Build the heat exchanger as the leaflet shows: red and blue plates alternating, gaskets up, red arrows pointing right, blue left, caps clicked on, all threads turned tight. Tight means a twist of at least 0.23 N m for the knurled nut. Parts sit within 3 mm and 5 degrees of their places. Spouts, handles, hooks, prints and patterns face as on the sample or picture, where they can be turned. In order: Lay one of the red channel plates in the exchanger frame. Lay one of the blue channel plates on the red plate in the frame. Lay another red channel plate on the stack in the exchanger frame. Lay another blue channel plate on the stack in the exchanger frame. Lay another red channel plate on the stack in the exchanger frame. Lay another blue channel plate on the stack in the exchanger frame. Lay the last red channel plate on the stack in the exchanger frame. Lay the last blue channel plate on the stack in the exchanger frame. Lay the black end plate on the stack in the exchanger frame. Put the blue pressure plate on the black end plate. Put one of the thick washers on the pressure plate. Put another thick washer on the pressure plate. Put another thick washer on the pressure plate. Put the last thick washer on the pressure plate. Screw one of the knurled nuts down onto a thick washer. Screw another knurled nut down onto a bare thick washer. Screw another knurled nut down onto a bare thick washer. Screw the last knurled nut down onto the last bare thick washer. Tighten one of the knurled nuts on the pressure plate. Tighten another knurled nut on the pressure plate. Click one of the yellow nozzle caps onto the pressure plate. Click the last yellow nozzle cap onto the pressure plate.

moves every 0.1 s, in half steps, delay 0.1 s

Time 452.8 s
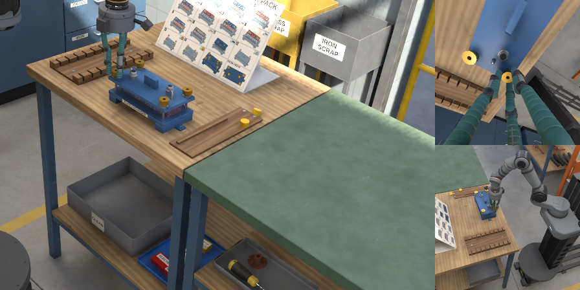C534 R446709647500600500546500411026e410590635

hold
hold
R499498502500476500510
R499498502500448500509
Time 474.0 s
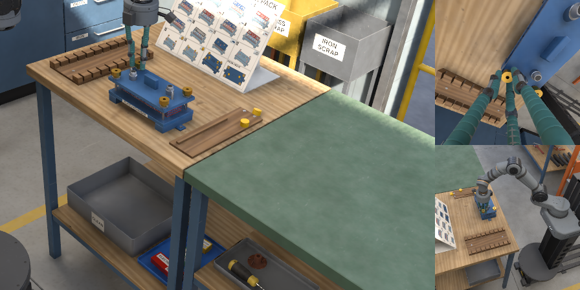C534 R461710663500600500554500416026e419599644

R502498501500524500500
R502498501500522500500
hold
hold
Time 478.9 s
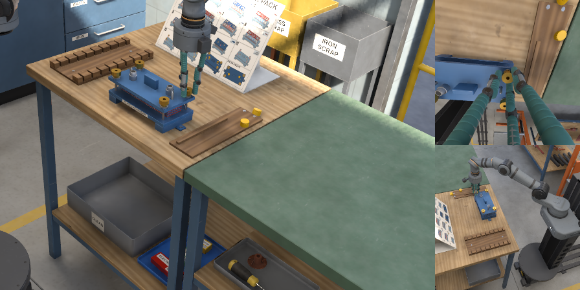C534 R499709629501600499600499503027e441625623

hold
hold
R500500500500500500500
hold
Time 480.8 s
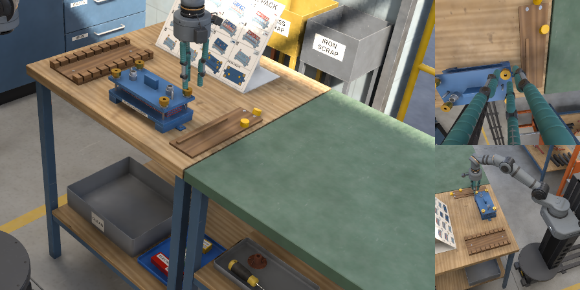C534 R500702629506600500599494488035e438619623

R585530488499490462500
R605556486498490460500
R610566487498490460500
R608564487498490460500
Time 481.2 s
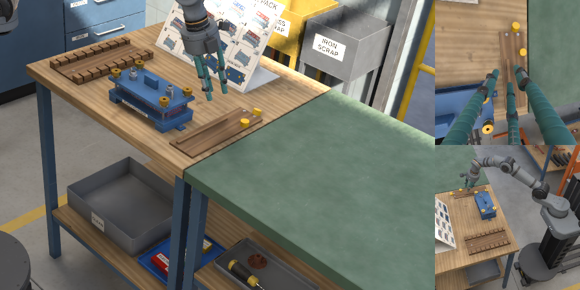C534 R520709627534594501594466496041e439620621

R589554489498492464500
R568542489500494473500
R542526492499496483500
R522514496499498489500
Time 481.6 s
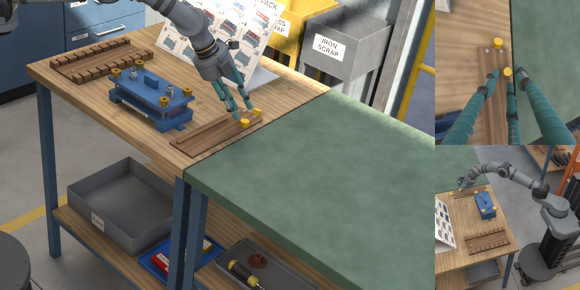C534 R538720625554584502584446501041e444634620

R508506500
hold
R501502498
hold
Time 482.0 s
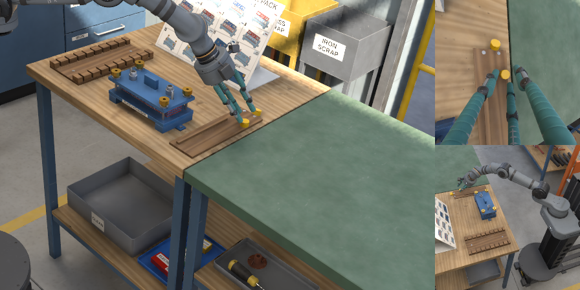C534 R539721625556583502583444502041e444636619

hold
hold
R504506499
R509512498499500502500
R513520500
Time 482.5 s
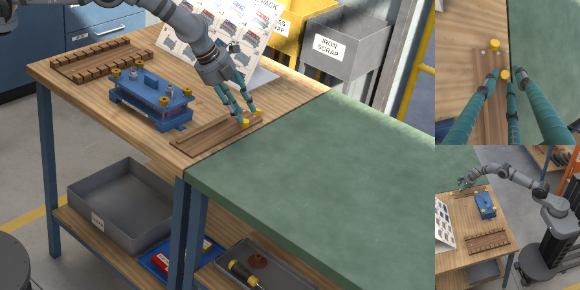C534 R540721624556583502583444502041e445637619

R515524500
R512520502
R508510500499500498479
hold
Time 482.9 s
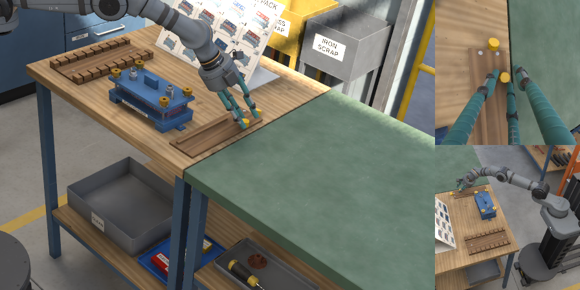C534 R543726624555583502583445502041e446646619

R500500500500500500500
R500500500
R502502499
hold
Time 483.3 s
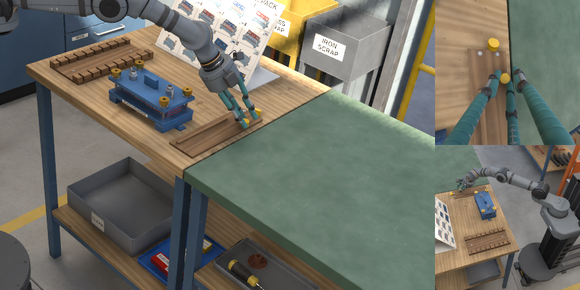C534 R543726624556583502583444502031e446646620

hold
hold
hold
hold
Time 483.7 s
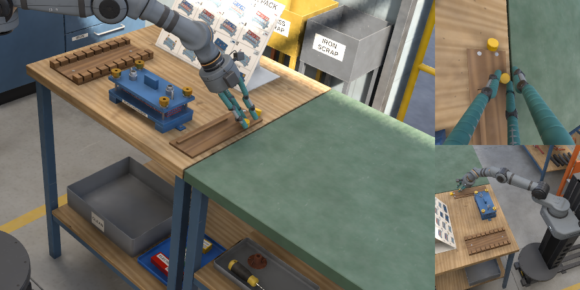C534 R543726624556583502583444502030e446647620

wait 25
R498500501
R494492500500502500500
R487480500499504502500
R475458499499508502500
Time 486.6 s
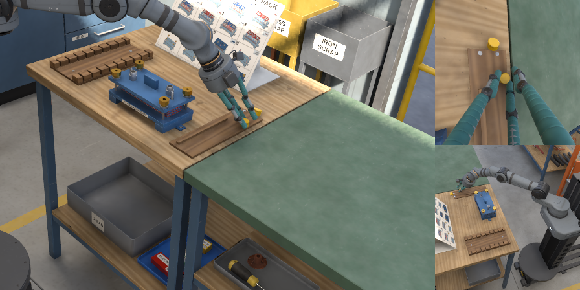C534 R543726624556583501583444502030e446645620

R461442499501512502500
R450428500501516502500e472400510
R444424500499518504500
R434430505499518504500
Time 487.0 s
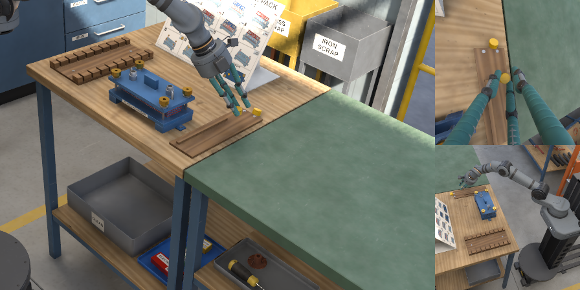C534 R536716624556583498583444496030e442627622

R423442512501520504500
R407460524499520504500
R395474531499520504500
R384482538499520502500
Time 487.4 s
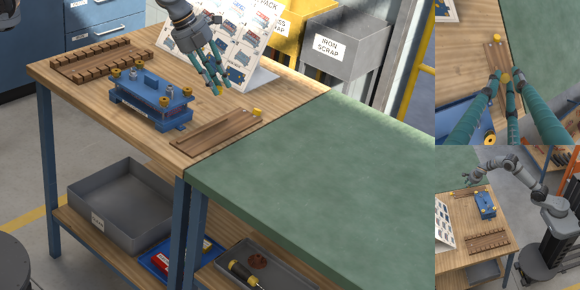C534 R521702625554584491582445484030e430607629

R382486540498520501500
R392490534497518503500
R405492530497516503500
R413494526498516501500
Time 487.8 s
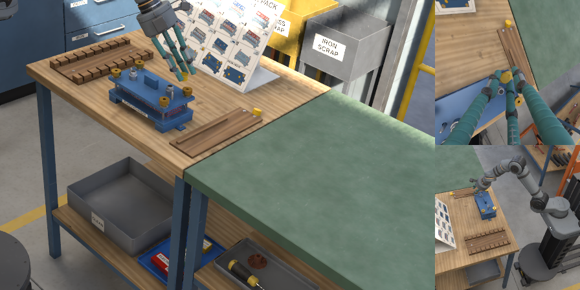C534 R496698633552584484579445473030e413596643

R413494526498516499500
R410492529498516499500
R408492529498516499500
R406498526498518499500
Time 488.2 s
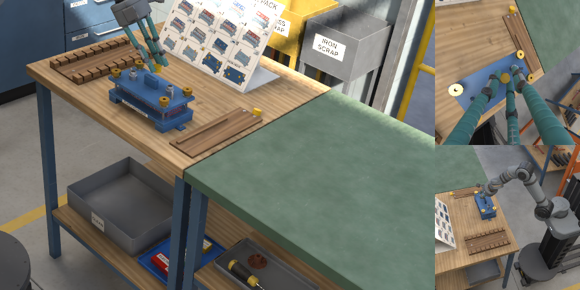C534 R477697639550584478576445464030e395594654

R416504523496516499500
R436510518496514501500
R461512511498510501500
R484514504500506500500
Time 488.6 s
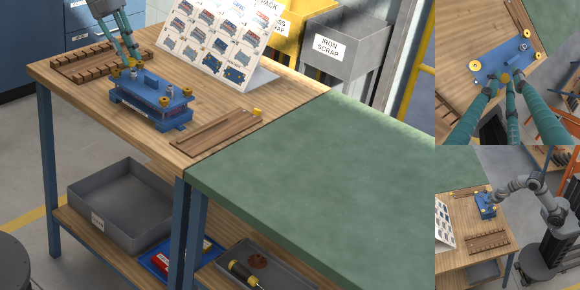C534 R457696645548583472571444457030e377597661

R496512499
hold
hold
hold
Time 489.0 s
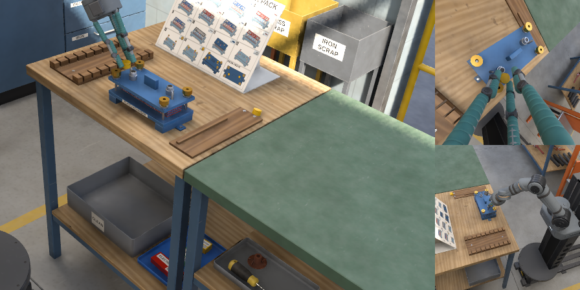C534 R454699645547583470569444454030e375600661

hold
hold
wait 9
R502500501
R506502502
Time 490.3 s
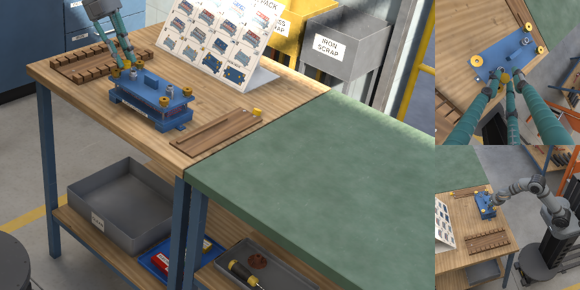C534 R454699645547583470569444454030e375600661

R508504500e502514499
R508506500e504518499
R508504500e504514499
R510504501e506514500
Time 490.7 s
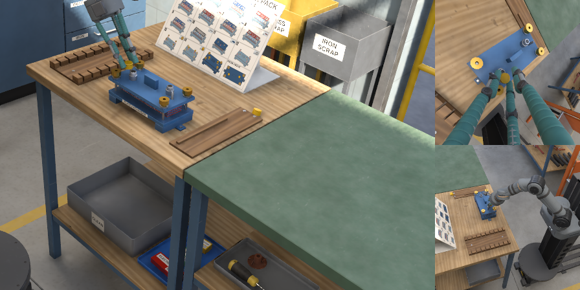C534 R455699646547583470569444454030e375602661

R511504499
R511506499
R510504501
R506506500e502516499
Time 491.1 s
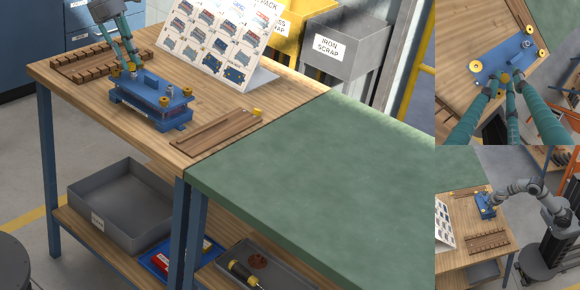C534 R458701645547583470569444454030e377604661

R504508499
R502508501
R502508501
R500512500e499518498
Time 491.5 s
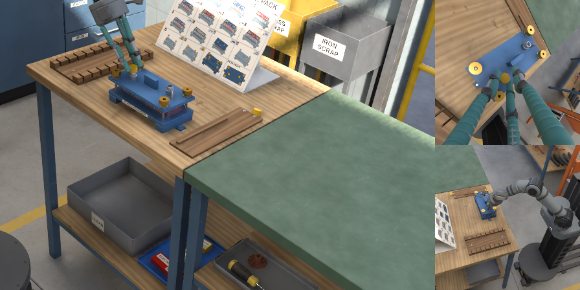C534 R459702646547583470569444454030e377607661

R500510500
R498504499
hold
hold
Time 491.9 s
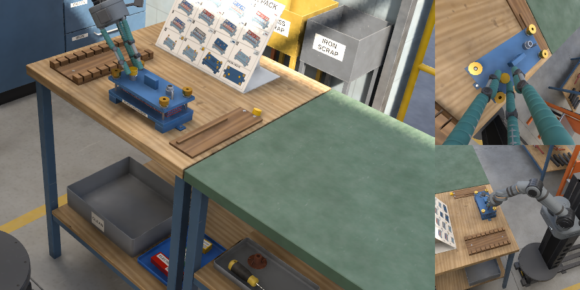C534 R459704646547583470569444454030e377609661

R500500500
hold
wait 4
R500500500498500501510
R500500500499496504509
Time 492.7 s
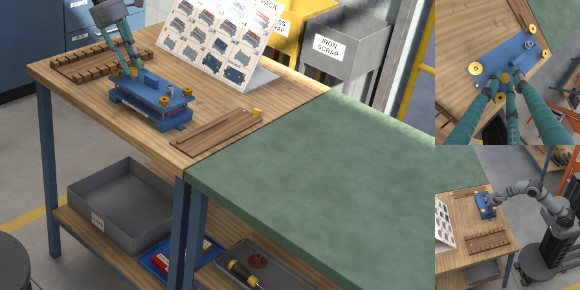C534 R459704646547583470569444454030e377609661

R500500500498486512500e508496494
R502498501496474522500
R501498502495462530500
R502498501496454534500
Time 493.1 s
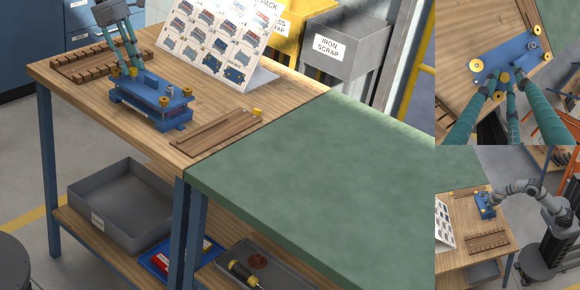C534 R459704646542586472578450463039e379608660

R502498501498450535500
R500500500500450535497
R494502500502450534500
R489504497505448533500
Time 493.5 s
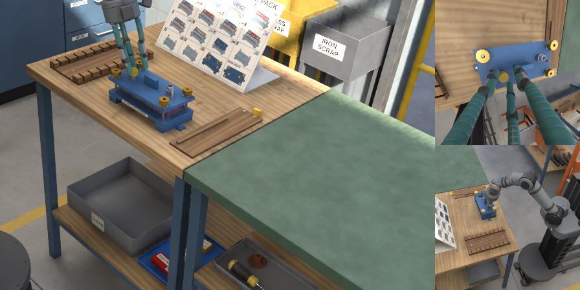C534 R460703646527595482596472496039e390602658

R487506494508446530500
R495504496508446528500
R498506499509450526500
R500510500511458520500
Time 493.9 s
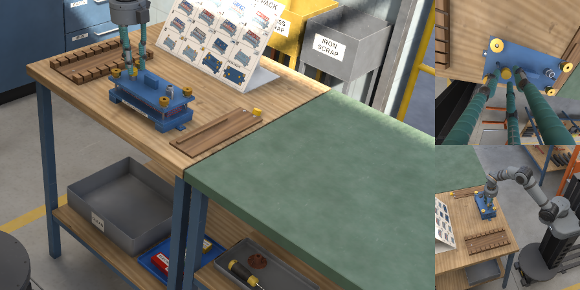C534 R458704646510599494594493534036e401602652

R498510499507476511500
R498510499503490505500
hold
hold
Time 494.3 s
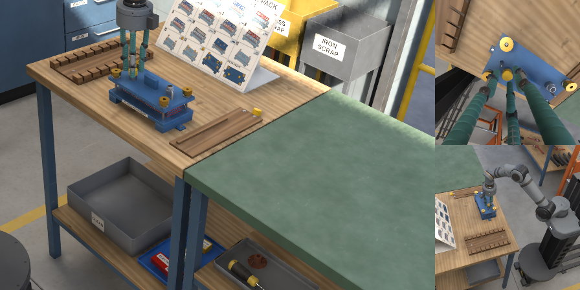C534 R458706646500600500585500553036e407604649

hold
hold
R498500499500500500464
R500502500
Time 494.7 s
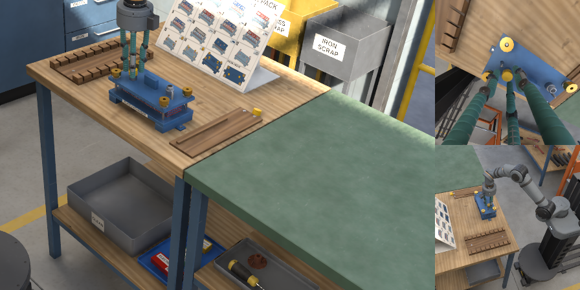C534 R458706646500600500585500553036e407604649

hold
hold
hold
hold
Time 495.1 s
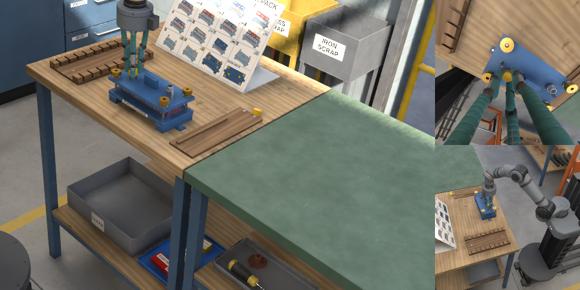C534 R458706646500600500585500553025e407604649

hold
hold
hold
hold
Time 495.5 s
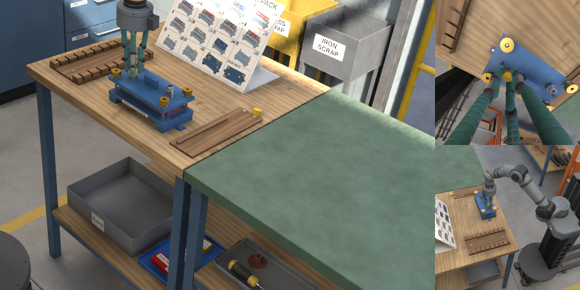C534 R458707646500600500585500553025e407604649

R501506498
R501512498
R499518498
R499524498
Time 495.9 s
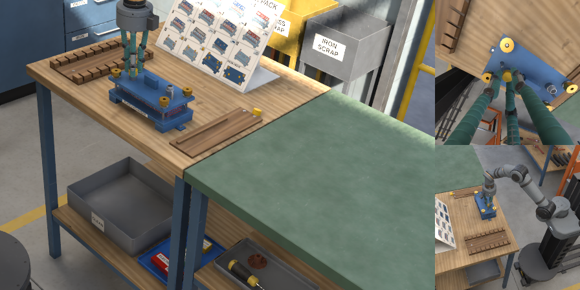C534 R458707646500600500585500553024e407604649

hold
R499524498
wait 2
R501516498
R501510498
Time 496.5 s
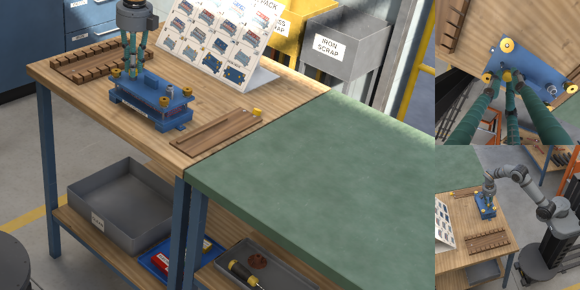C534 R458707647500600500585500553024e408605649

R501504498
R499498498
R499496498
hold
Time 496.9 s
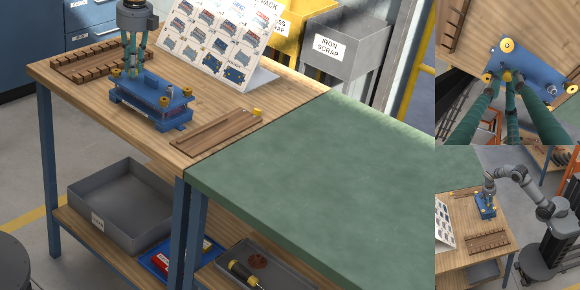C534 R458707647500600500585500553024e407604649

hold
hold
R501494498
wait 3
R501494498500500500510
R501494498500500500509
hold
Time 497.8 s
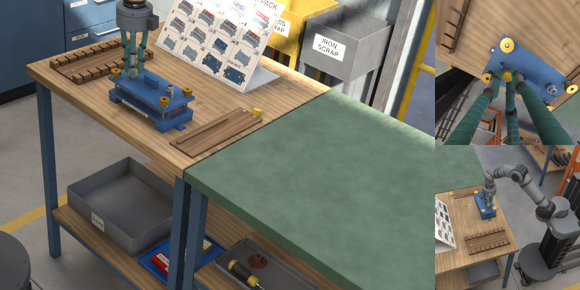C534 R458706646501600500585500553027e407604649

hold
hold
hold
R498500499
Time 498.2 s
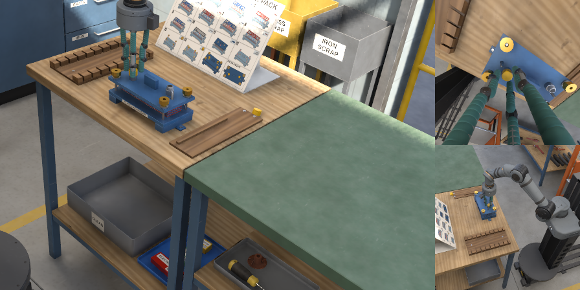C534 R458706646500600500585500553033e407604649

hold
hold
R500490500
R502476501
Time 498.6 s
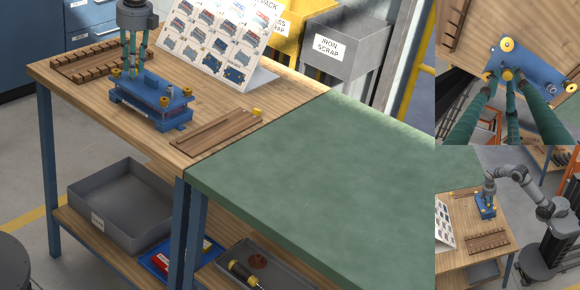C534 R458706646500600500585500553034e407604649

R509460498504502495500
R521454498505502489500
R545466497507502483500
R574488497509502478506
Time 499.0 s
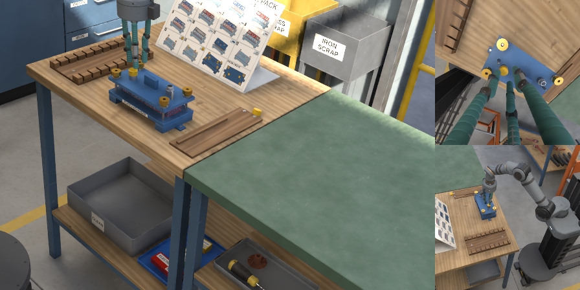C534 R460698646504600502585495552034e404600648

R602516495511502472500e528534483
R621536493514502469500e542554477
R628544492514502469500
R630544491512504466500
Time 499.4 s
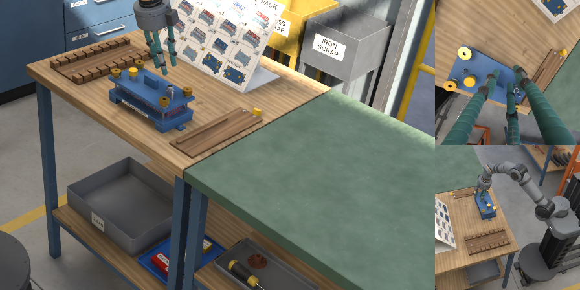C534 R484701645526596511583472549040e410607645

R630544491512504466500
R628544491514502467500
R630544491515502465500
R630544491515502465500
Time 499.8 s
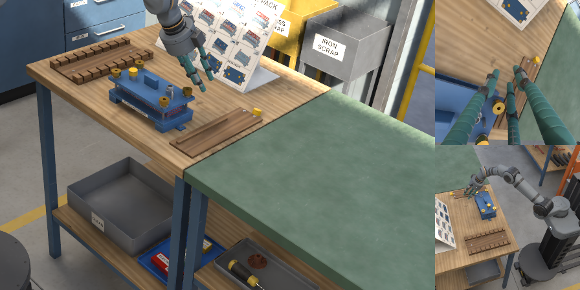C534 R513711643547586519575450544040e423622639

R627544494512502466500
R621542493512504468500
R604536496512502472500
R580528497509502478500
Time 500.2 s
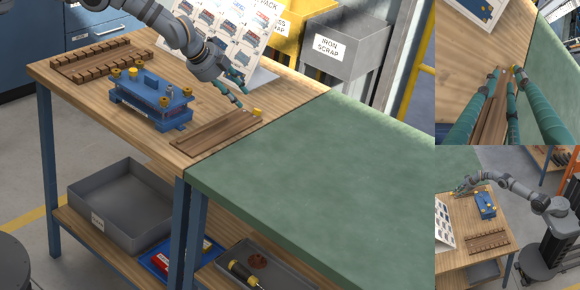C534 R539720642564572526563431537040e435645632

R550518500505502485500
R524510503505500491500
hold
R502502501501500498500
